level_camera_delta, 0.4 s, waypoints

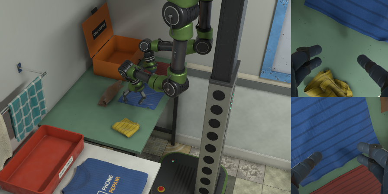R 13 1329 1924, -22 97 7, -73 -21 64, 58, tips 0 -38 146, 12 37 146, -12 37 146. L -61 1329 1708, -17 98 5, 99 17 -1, 60, tips 0 39 146, 12 -37 146, -12 -38 146. Base. Camera 1401, 1 60 80, 100 -1 0

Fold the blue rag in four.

R522532540505462488501t500500500i500500500m500500500 L518531566493540497501t500500500i500500500m500499500 B500500500
